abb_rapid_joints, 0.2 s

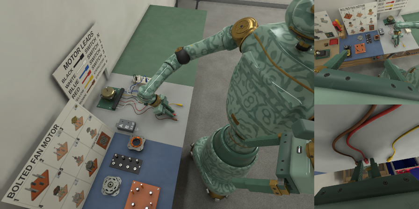R joints 53 33 -66 68 138 -125 101, 387 -202 18, -62 30 -72, -44 -90 1, 21. L joints 89 69 -33 130 -114 111 -27, 392 245 480, 55 -40 -73, -75 -62 -22, 110. Torso joints 354. Base. Camera 614 317 883, -15 -57 -81, -96 29 -2
T_ROB_R: MoveAbsJ [53.5,32.9,-66.1,68.4,138.3,-125.1,100.7], vmax, fine, tool0;
T_ROB_R: g_MoveTo 21.4;
T_ROB_L: MoveAbsJ [88.9,69.0,-33.3,129.9,-114.2,110.6,-27.3], vmax, fine, tool0;
T_ROB_L: g_MoveTo 110.0;
Set_torso [353.8];
Set_base [0.0,0.0,0.0];

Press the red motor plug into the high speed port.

T_ROB_R: MoveAbsJ [52.8,33.0,-66.0,69.0,137.5,-124.4,100.4], vmax, fine, tool0;
